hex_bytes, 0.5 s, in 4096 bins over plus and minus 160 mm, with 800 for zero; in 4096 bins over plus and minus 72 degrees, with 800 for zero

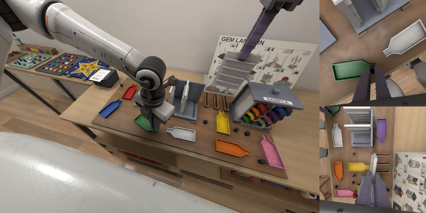R 278 166 356, 0 100 0, 41 0 91, 7. L -19 404 217, 0 100 0, 77 0 -63, 11. Base. Camera 1262, 0 78 63, 100 0 0

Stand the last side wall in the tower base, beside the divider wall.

A315D7711805802D5CFFE800800800800800800FFF800800800
